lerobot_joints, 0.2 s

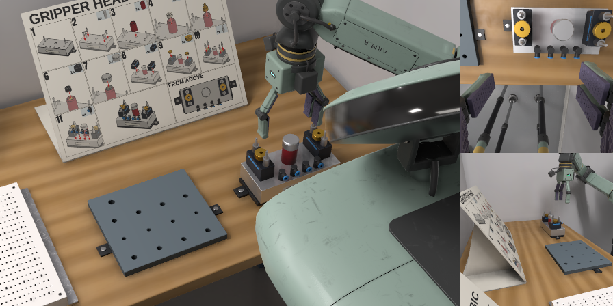R joints 81 110 -60 115 -58 106 44, 574 -106 194, 1 0 -100, 0 -100 0, 90. Torso joints 615. Base. Camera -271 483 1070, 64 -36 -68, -47 -88 3
{"j1.pos": 80.7, "j2.pos": 109.6, "j3.pos": -60.0, "j4.pos": 115.4, "j5.pos": -58.4, "j6.pos": 106.1, "j7.pos": 44.5, "grip.pos": 75, "t1.pos": 614.6, "forward.pos": 0.0, "left.pos": 0.0, "turn_left.pos": 0.0}

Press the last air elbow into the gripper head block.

{"done": true}
